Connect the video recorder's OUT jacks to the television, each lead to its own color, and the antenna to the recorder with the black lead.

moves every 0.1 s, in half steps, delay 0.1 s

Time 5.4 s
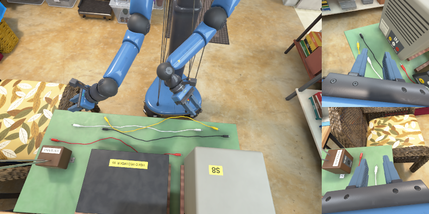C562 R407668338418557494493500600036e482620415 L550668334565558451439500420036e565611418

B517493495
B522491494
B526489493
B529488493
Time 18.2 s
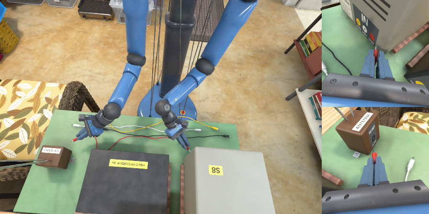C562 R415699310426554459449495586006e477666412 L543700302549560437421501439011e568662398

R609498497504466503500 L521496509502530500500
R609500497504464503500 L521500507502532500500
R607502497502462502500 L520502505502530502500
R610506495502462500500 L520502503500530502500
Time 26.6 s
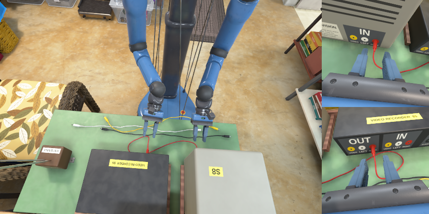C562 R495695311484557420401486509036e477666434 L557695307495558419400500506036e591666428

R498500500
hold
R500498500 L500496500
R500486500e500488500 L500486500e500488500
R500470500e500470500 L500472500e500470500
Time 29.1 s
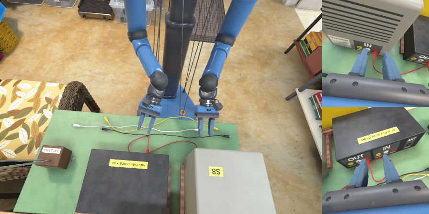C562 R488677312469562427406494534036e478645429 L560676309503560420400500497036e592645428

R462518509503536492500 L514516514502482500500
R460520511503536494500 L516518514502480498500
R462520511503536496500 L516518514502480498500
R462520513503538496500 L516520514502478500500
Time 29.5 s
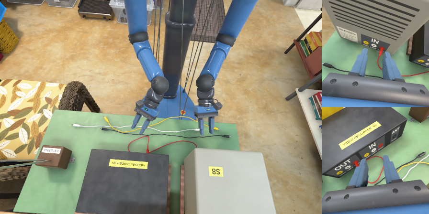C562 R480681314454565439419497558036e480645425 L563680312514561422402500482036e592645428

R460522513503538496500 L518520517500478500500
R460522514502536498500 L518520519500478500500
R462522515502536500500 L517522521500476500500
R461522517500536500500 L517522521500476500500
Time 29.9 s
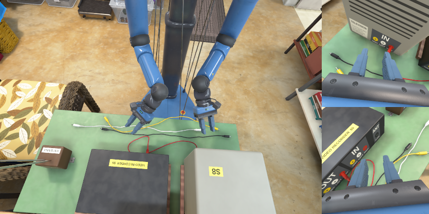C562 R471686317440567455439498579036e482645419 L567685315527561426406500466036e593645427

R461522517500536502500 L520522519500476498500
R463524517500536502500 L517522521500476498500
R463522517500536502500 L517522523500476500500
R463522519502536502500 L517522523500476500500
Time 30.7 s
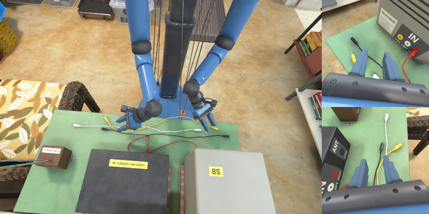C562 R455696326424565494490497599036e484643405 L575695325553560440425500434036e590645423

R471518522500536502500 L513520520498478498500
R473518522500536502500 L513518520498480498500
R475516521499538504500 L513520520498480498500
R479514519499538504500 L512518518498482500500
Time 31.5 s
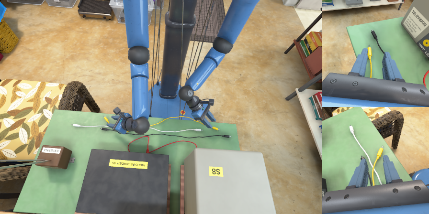C562 R443704335431561538548500588036e482637387 L580704333570557458448500415036e586645418

R492508513498524500500 L503510508500494500500
R497504508 L501506504500496500500
R499502504500504500500
hold
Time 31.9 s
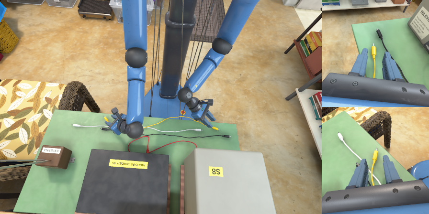C562 R442705337435561545557500582036e480636383 L581705334572557460451500413036e586645417

hold
R482510501500504500482 L511512495500502502482
R467524503500510498500 L520524491
R471528506500508498500 L520530491
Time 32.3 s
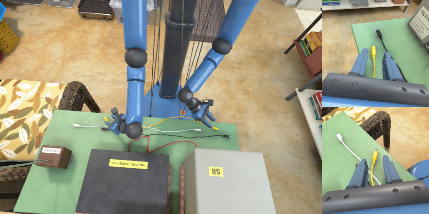C562 R440707338437561547560500580036e478634380 L583707334571558459450500413036e586645417

R483528508 L513528492
R493524505 L507522497
R500514502 L502514498
R500508502 L502508500
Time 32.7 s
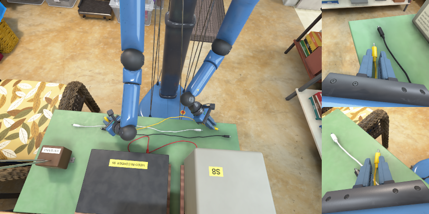C562 R436713339438562549562500579018e477631376 L585713332571558459450500413018e585645415

R500504500500498500482 L500504500500502500482
R500500498500496500500 L500502500500504500500
R500500500500496500500 L498500500500506500500
R500500500500496500500
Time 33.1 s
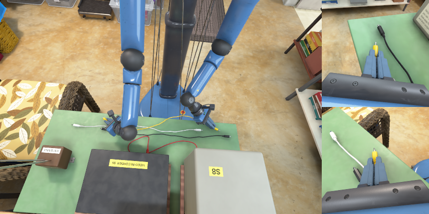C562 R436714339437562548560500580006e477632376 L585713332570557458448500414006e585645416

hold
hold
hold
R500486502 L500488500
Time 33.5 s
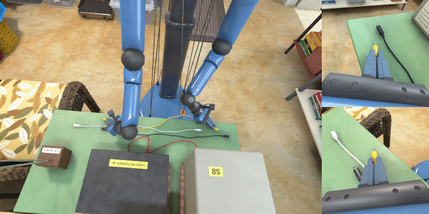C562 R436713339437562547559500581005e477632377 L585713332570557457447500415006e585645416

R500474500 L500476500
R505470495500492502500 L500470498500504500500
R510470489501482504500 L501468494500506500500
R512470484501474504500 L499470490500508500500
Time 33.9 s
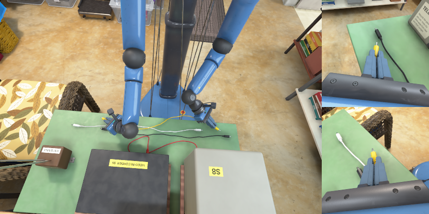C562 R437708337433561543554500584007e479636384 L585707331568558455445500416007e587645419

R517472478501468504500 L498472486500512498500
R522474475501466504500 L496474483500516498500
R526476471501464504500 L495476481502516500500
R528478472502464502500 L495478479502518500500
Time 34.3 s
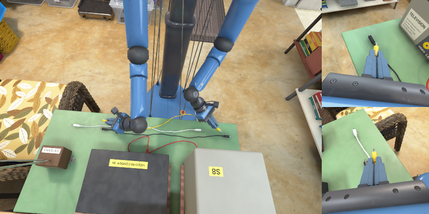C562 R442702332423559524530500595005e482639392 L584702328563558449437501423005e589645422

R532482472502464502500 L497480479502520498500
R536486473502462502500 L497484479502520498500
R538488473500462500500 L495488477500522498500
R542490472500464498500 L493492475502524498500
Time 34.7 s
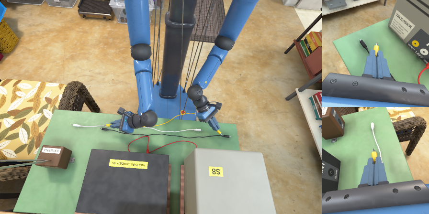C562 R450698326418558502502499600005e484642400 L583698323555558440425503434005e591645424

R544492472500464500500 L493494477502524500500
R546494474500464500500 L493494475502522500500
R548496476500464498500 L493496475502524498500
R550498477502464498500 L491498475502524498500
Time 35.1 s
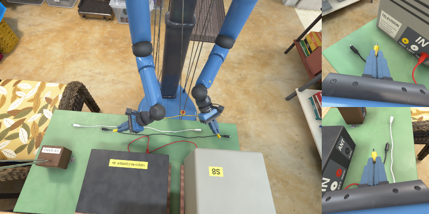C562 R460697320421558480474499597005e485643406 L582697317544559433414505448005e591645426

R552498477502462498500 L491500477502524498500
R553498479500462498500 L493500477500524498500
R555498482500464498500 L493502479500524498500
R555500482500464498500 L493504479502524498500
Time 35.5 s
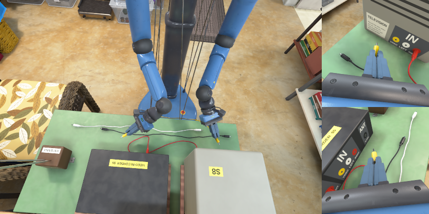C562 R472697315431559459448498586005e485644412 L580698312532560426407507465005e591645427

R557502482501462496500 L491506479500524498500
R557504484503464496500 L491506479500522498500
R557502482500464498500 L493506481501522496500
R557506484500464498500 L493508481499520496500
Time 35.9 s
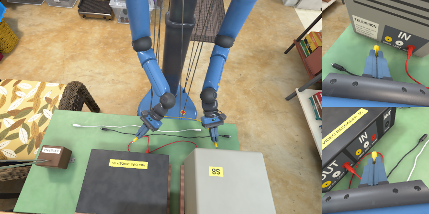C562 R485697311446561442426499568005e484645416 L578699307520560422402509482005e590645427

R557508486500462498500 L492510483498518498500
R557510484500462498500 L492508485498518498500
R555512484502464498500 L492508485498518498500
R553514485502464498500 L492510487498516498500
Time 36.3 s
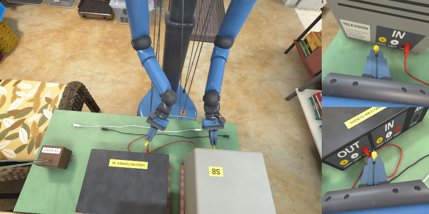C562 R498699307465562430410499544005e483645418 L576701303510558419401511496005e589645425

R553516485500462498500 L493510489498514498500
R548518487500464498500 L495510491498512498500
R542518488500466500500 L495510491498510498500
R536516489498472500500 L495512493500508498500
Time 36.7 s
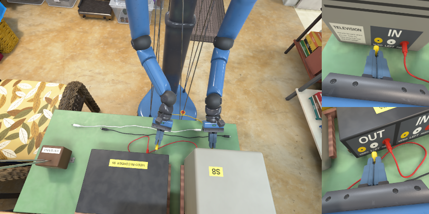C562 R509703304485563423402499518005e483645418 L575704301503557418401513505005e589645423

R527512492498478500500 L497510495500506498500
R515506496500486500500
R504502499
hold
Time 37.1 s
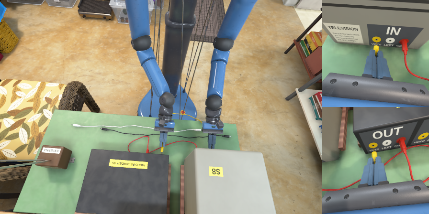C562 R512705303494562422400499507005e483645418 L574705300501557418401514508005e589645422

hold
R500498500
R501498496 L501500496498496500500
R499498490498502498500 L499500492496492499500
R498500488 L497500490496492499500
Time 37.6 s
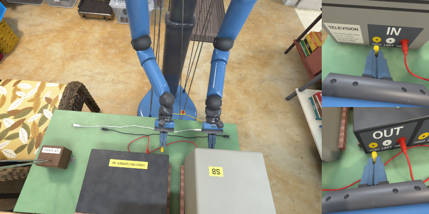C562 R512705302494562422400500507005e484645417 L575705300503556417401514506005e588645421

R499500490 L499500490
R499498490 L500498488
R500498488 L500498488
R501498482 L500500488
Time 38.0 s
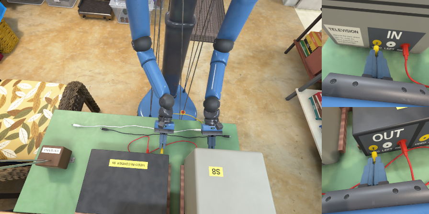C562 R512705301494562422400500508005e484645415 L574705297505555417401514503005e588645419

R499498478 L500500486
R500498474496500501500 L498500484498500500500
R498498469 L499502482
R499498464 L499502480498500502500
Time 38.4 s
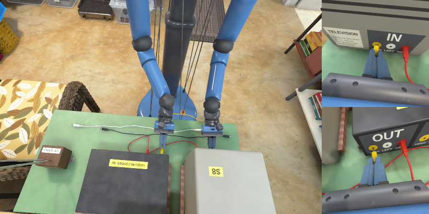C562 R512705301493562422400500508005e484644415 L574705296506555417401514503005e587645417

R500498460494500499500 L499502480
R498498455 L499502476498500500500
R499498449492500499500 L498502471
R499508490502500500500 L499506492500500500500 B500500500
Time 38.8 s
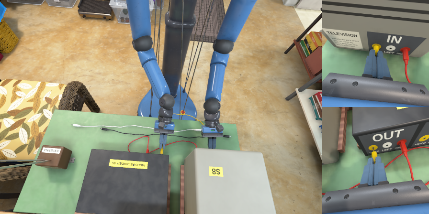C562 R512705301494563423400500508005e485644414 L574705295505555416401514503005e587645415

L499504494
hold
hold
hold
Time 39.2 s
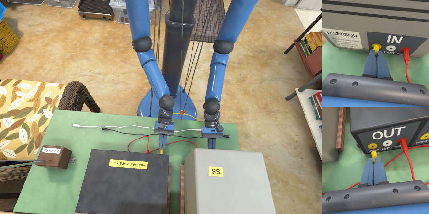C562 R512707301494565424400499507006e484644414 L574705295506555417401514502005e587645416

hold
R499490496 L500492500496502499500
R500486502 L499486506
R499490504 L499490506
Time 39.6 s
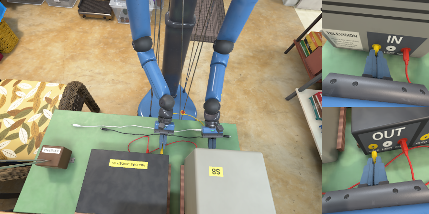C562 R512706301494564424400499508005e484645416 L574705295505554416401514503005e588645418

L499490506
hold
hold
hold
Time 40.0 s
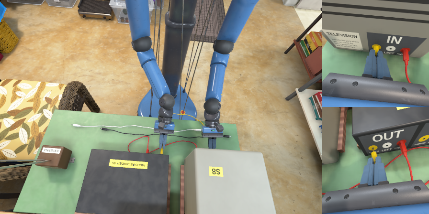C562 R512705301494564423400499508005e484645416 L574705295505554416401514503005e588645418

hold
R499498506
R501498510
hold
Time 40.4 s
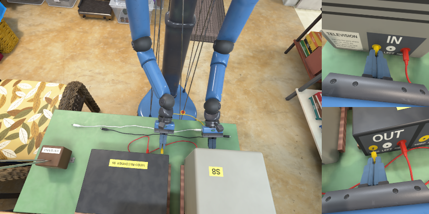C562 R512705301494564423400499508005e484645416 L574705295505554416401514503005e588645418

hold
hold
R498498502492504499500
R499498504486508500500
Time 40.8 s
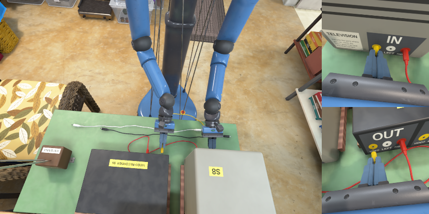C562 R512705301493562422400500509005e484645417 L574705295505554416401514503005e588645418

hold
hold
hold
hold
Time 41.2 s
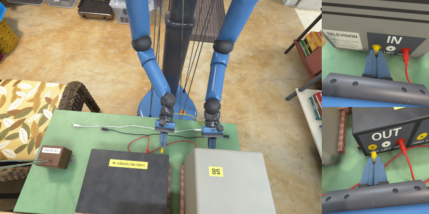C562 R512705301491559420401500511005e484645417 L574705295505554416401514503005e588645418

hold
R500496502
hold
R500496502
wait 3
R500498500
R499498496498500498500 L499490506
R499496494
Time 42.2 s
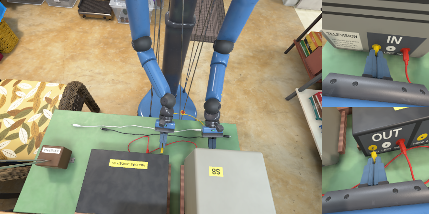C562 R512705301491559420401500511005e484645416 L574705295505554416401514503005e588645418

R499498494 L499490504
R499498492
R497496492 L500492502
R499496490498500500500
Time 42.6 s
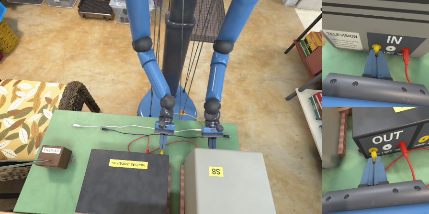C562 R512705299491559420401501511005e485644415 L574705295505554416401514503005e588645418

R500496488
R500496486 L498492500
R498494484496500501500
R498494484
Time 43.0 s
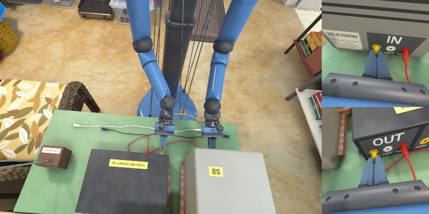C562 R512705297491559420401501511006e485644413 L574705295505554416401514503005e587645417

R497494479 L498494498
R497494475
R496494469
R497492465494502499500 L499494496
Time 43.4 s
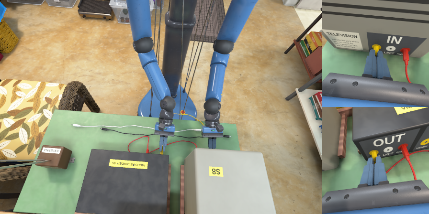C562 R512705297491559420401500511006e486644412 L574705295505554416401514503005e587645417

R499502496500500500500 L499502496500500500500
hold
hold
hold
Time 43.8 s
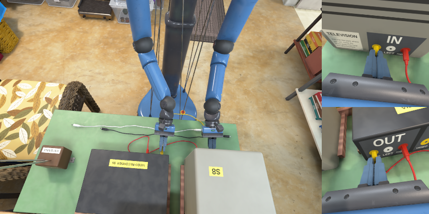C562 R512705297492560420401500511006e485644412 L574705295505554416401514503005e587645417

R499502494
hold
hold
R498500498 L498498498
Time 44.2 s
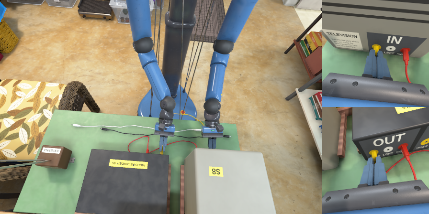C562 R512705297492559420401500511006e486644412 L574705295505554416401514503005e587645417

R498496502 L500494502
R499494504 L499494504
hold
hold
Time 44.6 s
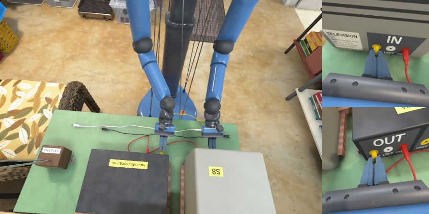C562 R512705297492560420401500511006e485644413 L574705295505555416401514503005e588645418

L500498502500500500500
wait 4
L500498502
hold
R499496504
hold
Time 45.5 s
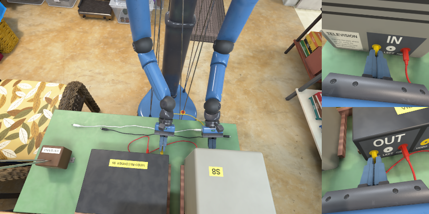C562 R512705297492560420401500511006e485644413 L574705295505555417401514503005e587645418

R499496504500500500518 L500498502500500500519
hold
hold
hold
hold
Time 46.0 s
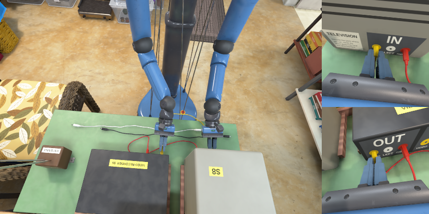C562 R512705297492560420401500511014e485644413 L574704295505555417401514503024e587645418

hold
R500496502 L499496504
R501486508 L499484510
R494478515500504500500 L497474518500498502500
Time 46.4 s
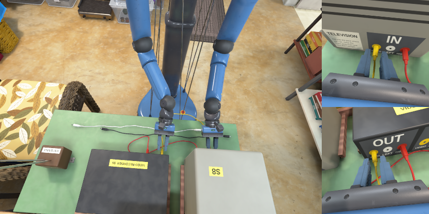C562 R512704298492560420401500511024e485644415 L574704296505555417401514503024e588645419

R473474518500516498500 L497474522503488507500
R449478521502528498512 L497480520504478513512
R428482520502534500500 L497486520506472515500
R417488519502536500500 L495492520506468513500
